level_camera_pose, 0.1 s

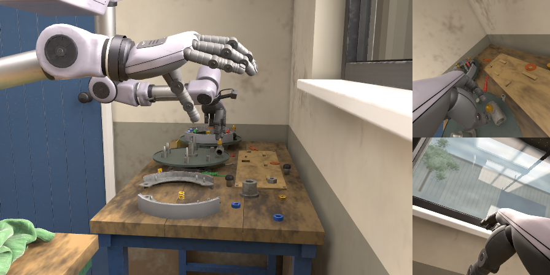R 20 36 571, 72 67 18, 69 -68 -25, 96, tips 15 -12 123, 26 105 124, 5 106 125, -16 106 122, -40 102 103. L 43 235 1278, -1 100 0, -22 0 -98, 11, tips 15 -28 124, 22 -65 126, 5 -44 74, -11 -40 66, -27 -37 59. Base. Camera 346, 0 19 98, 100 0 0
R505509393572567518569432475096t500500500i500500500m500500500r500500500l500500500 L511559570499600500478500402011t500500500i500500500m500500500r500500500l500500500 B500500500

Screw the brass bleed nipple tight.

L511562570499600500460500408012r500500499
